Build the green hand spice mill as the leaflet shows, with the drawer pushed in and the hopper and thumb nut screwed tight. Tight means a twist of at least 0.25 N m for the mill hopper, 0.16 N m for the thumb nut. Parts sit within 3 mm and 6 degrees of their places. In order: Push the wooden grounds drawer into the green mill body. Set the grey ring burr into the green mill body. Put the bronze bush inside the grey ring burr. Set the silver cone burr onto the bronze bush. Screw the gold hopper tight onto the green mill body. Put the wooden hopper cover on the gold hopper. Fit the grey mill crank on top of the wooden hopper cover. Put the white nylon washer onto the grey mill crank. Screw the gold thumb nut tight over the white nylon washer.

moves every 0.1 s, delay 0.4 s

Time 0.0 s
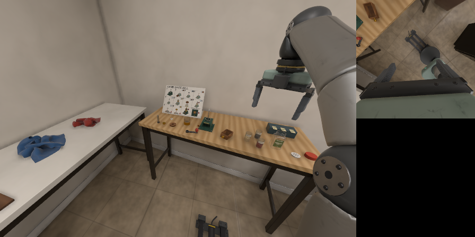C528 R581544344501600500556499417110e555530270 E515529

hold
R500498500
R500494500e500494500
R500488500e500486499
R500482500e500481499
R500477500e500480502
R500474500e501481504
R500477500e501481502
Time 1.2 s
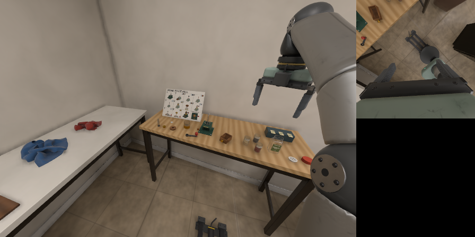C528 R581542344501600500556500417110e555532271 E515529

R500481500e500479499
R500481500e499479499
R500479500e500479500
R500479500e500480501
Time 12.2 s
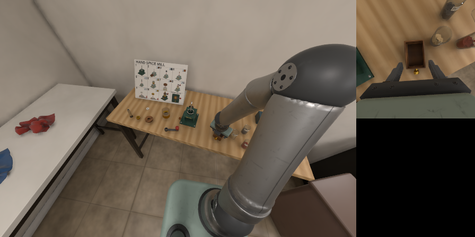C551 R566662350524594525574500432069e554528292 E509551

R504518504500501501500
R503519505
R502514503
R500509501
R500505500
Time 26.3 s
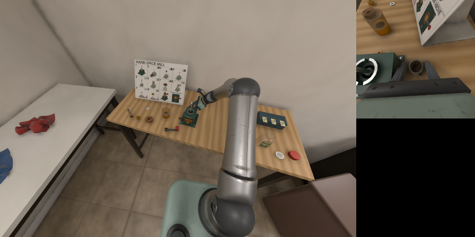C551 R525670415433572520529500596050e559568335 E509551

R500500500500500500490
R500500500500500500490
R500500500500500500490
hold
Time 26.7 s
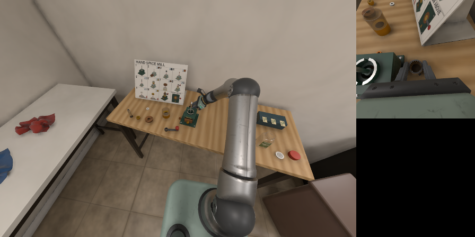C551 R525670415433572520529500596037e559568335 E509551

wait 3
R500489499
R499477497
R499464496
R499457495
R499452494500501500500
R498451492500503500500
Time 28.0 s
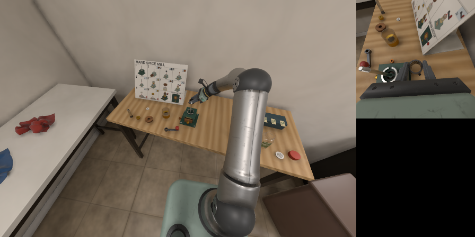C551 R524647412434572521531500595037e556555327 E509551

R495481471499521500500
R496492475500512500500
R497499482500506500500
R497501488
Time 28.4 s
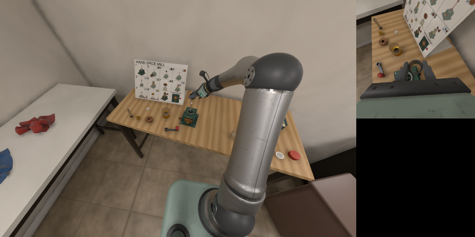C551 R522629403442572539556500583037e551538309 E509551

R498502493
R499501496
R499500497
R500500498
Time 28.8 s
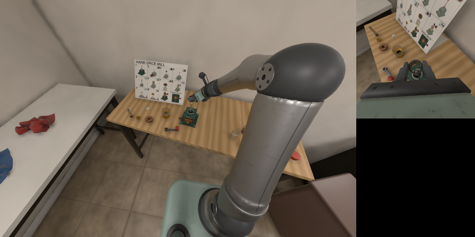C551 R521626393450572548569500572037e547528294 E509551

hold
hold
hold
R499506500
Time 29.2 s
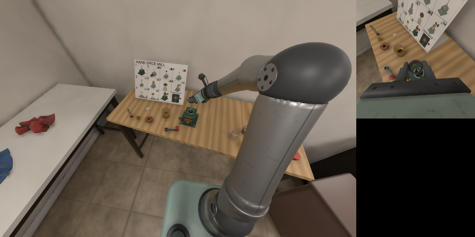C551 R520626391450572548569500572037e547527293 E509551

R499514500
R500522500
R501528500
R501532500500501500500
R500532500
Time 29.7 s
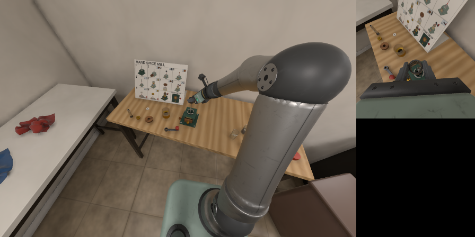C551 R520627391450572548569500572037e547528293 E509551

R499530499
R500528500
R500521500
R500513500
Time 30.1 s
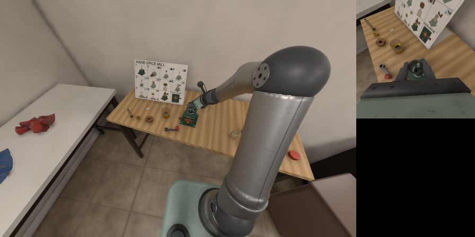C551 R520639391450572548569500572037e550531300 E509551

R500510499
R500511499
R500512499
hold
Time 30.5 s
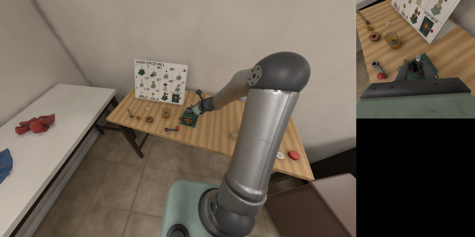C551 R520651391450572548570500572037e553537308 E509551

hold
R500504499
R501498499
R502496501498500499500
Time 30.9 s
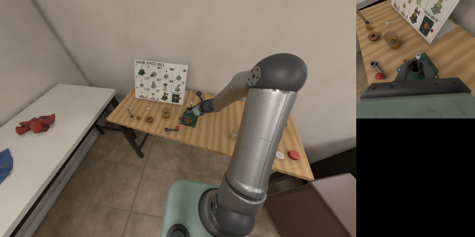C551 R520652392449571549570500572037e554538310 E509551

R502495503499500499500
R502497503499500499500
R502498503
R501499502499500500500
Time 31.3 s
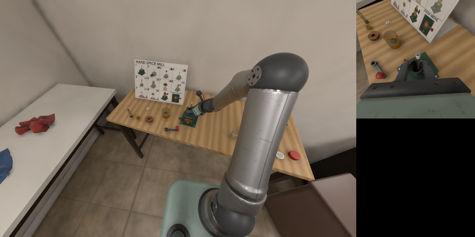C551 R520651391450572548570501572037e553537308 E509551

R501500501
hold
hold
hold
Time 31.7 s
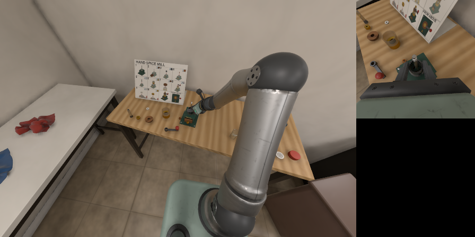C551 R521651392451573547570501572037e553537308 E509551

R500503500
R500506501501500500500
R500508501
R500508500
R500506499
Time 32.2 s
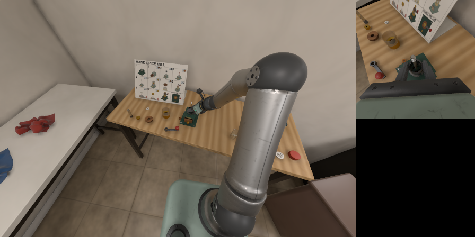C551 R521651392451573547570501572037e553537308 E509551

hold
R500502500
hold
hold
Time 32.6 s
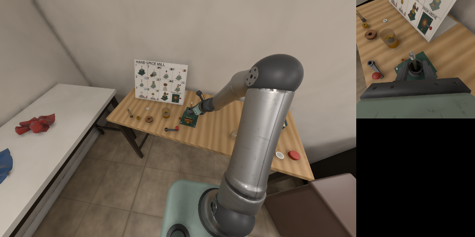C551 R521654393451573547570501572037e553539310 E509551

R500501500499500501511
hold
R501500501
R501498501
R500488500
R500475499
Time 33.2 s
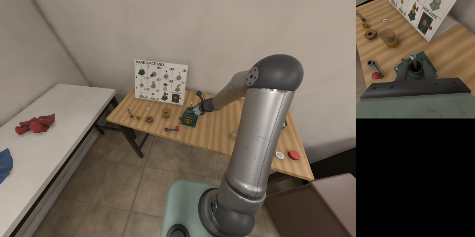C551 R521654393450573547569501572044e554539311 E509551

R500462500
R499452500
R498448500499499499500
R496450500498498497500
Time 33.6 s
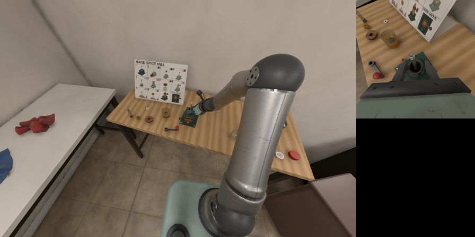C551 R521652393450573547570501572048e553538309 E509551

R488470498492492490500
R479492496486486483487
R476517497484484478500
R477537497484484475489
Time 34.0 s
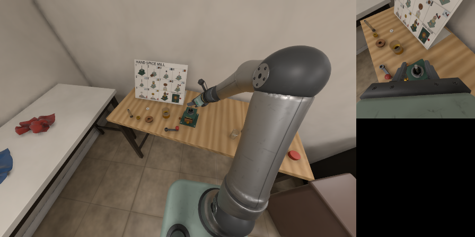C551 R521632393450573547569501572048e548530297 E509551

R479548497487485476500
R482551498490486479500
R486551498493489483500
R489552499495492486500
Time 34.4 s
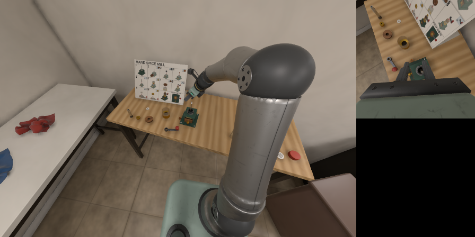C551 R514627391462589525555500583035e539530298 E509551

R493547500497494491500
R496540500498497495500
R499528499
R499518499
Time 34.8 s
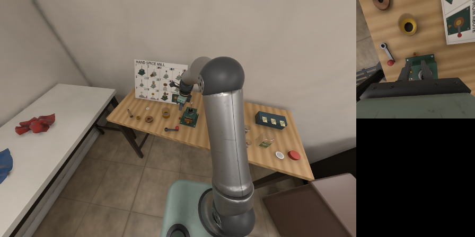C551 R505649390490599504537500593029e523542313 E509551

R500510500
R500507501500499500500
R500504500
R501502500
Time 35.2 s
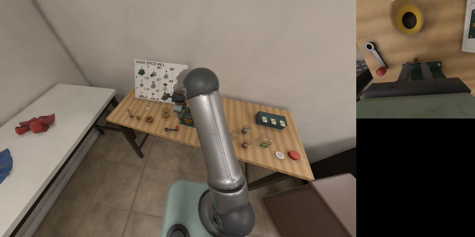C551 R503666390500600500532500595029e516551320 E509551

hold
hold
R500505500
R501509500
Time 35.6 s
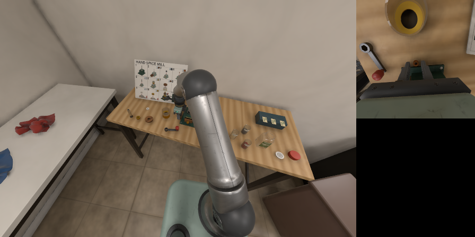C551 R503670390500600500531500595029e516553322 E509551

R501509500
R500506500
R500504500
R500502500
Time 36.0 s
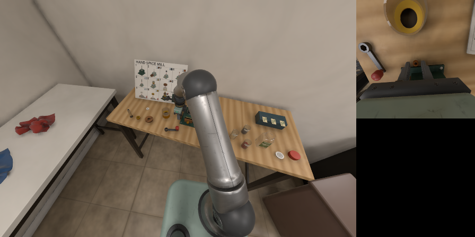C551 R503671390500600500531500595029e516554322 E509551

R500501500
R500501500500500500471
R500500500
hold
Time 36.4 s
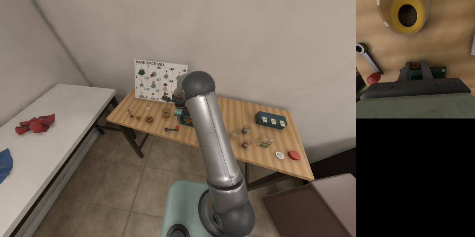C551 R504674390500600500531500595029e515555323 E509551

hold
hold
hold
R501488500
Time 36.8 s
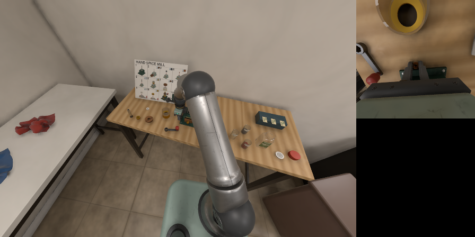C551 R504674390500600500531500595016e515555324 E509551

R503475500
R505461500
R505453500
R506448500
R508447501
R513448502
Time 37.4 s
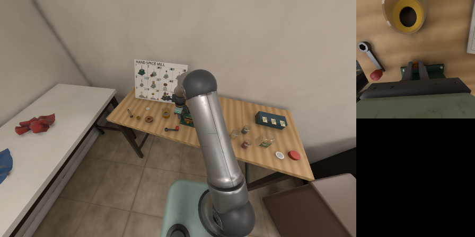C551 R504669390500600500531500595016e516552321 E509551

R519453501
R524464501
R526476502
R521489502
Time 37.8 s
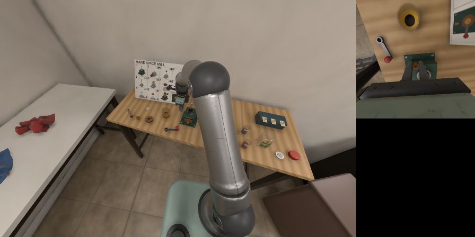C551 R507647390500600500531500595016e520543313 E509551

R515498501
R510502501
R506502501
hold
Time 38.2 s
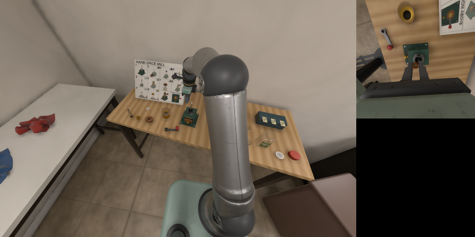C551 R515631391500600500531500595016e525537308 E509551

R501501500
hold
R501500500
hold
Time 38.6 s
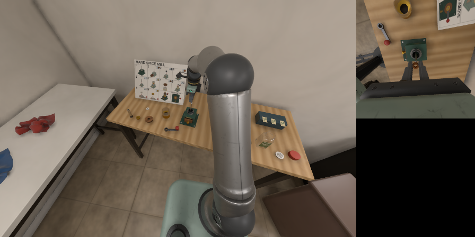C551 R522630391500600500531500595016e527537308 E509551

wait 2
R500501500501501501500
R500502501501501503500
R500503500501500503500
R500505500501500503500
R499509500
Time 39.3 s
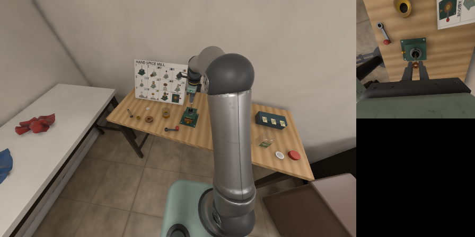C551 R522630391500600500531500595016e527537308 E509551

R500515500
R500524500
R500530500
R499530500
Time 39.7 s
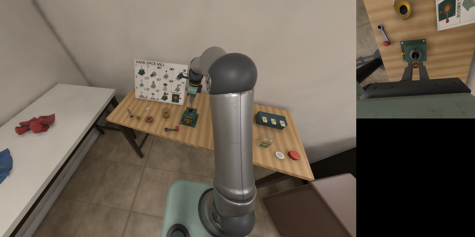C551 R522632392496600502532500595016e529537308 E509551

R500526500
R500519500
R500512500
R500507500
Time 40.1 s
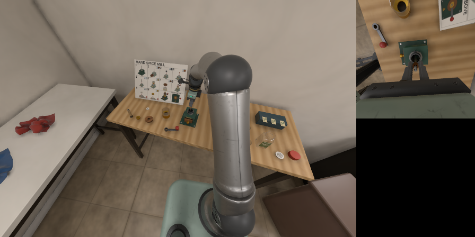C551 R522641392495600502532500595016e528540311 E509551

R500505500
R500503500
R500501500500499500511
hold
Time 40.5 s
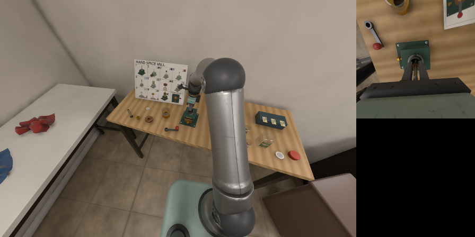C551 R522650392495600502532500595016e527542314 E509551

hold
hold
hold
R490495503
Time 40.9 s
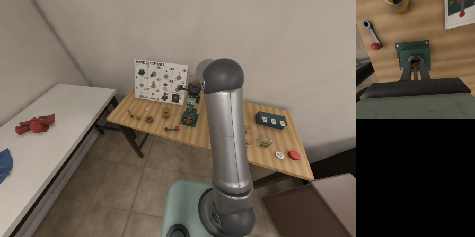C551 R522652392495600502532500595027e527543315 E509551

R479490506
R466487509501500501500
R457486510501500503500
R451488508501499505500
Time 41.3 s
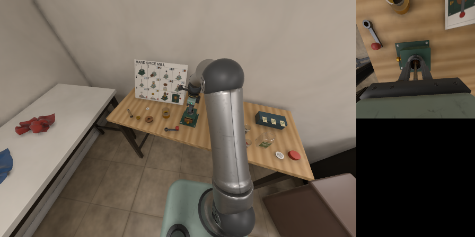C551 R522651392495600502531500595027e527543315 E509551

R447492506502498506500
R446496503503498508500
R446500501503498510500
R445502500503498511500
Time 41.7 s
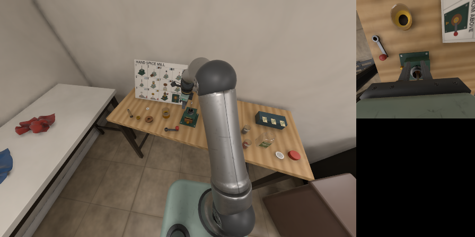C551 R511647395494600503531499595027e522544315 E509551

R445503500503498511500
R446503499503498511500
R446503498503497511503
R445503498503497511500
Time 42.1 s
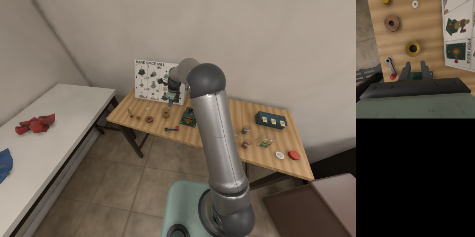C551 R485644397481598506528500596027e517546315 E509551

R445503498503498511500
R446503499503498511500
R446503499503497512500
R446503499503497512500
